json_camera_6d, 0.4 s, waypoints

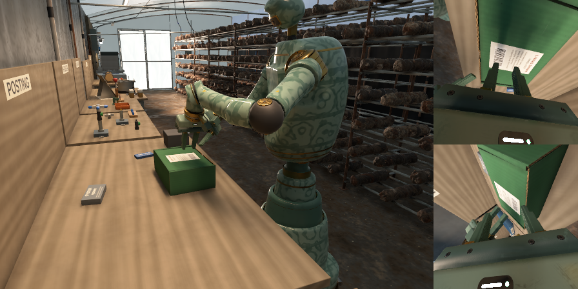R -77 -31 1152, -49 65 -58, 46 76 46, 60. L -104 3 1065, -19 81 55, -91 6 -40, 29. Base. Camera 457, 0 -95 -30
{"right": {"position": [-0.077, -0.031, 1.152], "rotation": [-0.741, 0.042, 0.670, 0.460, 0.758, 0.461], "gripper": 0.060}, "left": {"position": [-0.104, 0.003, 1.065], "rotation": [0.362, 0.579, -0.731, -0.913, 0.062, -0.403], "gripper": 0.029}, "base": [0.000, 0.000, 0.000]}

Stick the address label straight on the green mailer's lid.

{"right": {"position": [-0.128, -0.066, 1.212], "rotation": [-0.743, 0.044, 0.667, 0.457, 0.761, 0.459], "gripper": 0.060}, "left": {"position": [-0.059, -0.017, 0.989], "rotation": [0.361, 0.579, -0.731, -0.913, 0.060, -0.403], "gripper": 0.029}, "base": [0.000, 0.000, -0.001]}
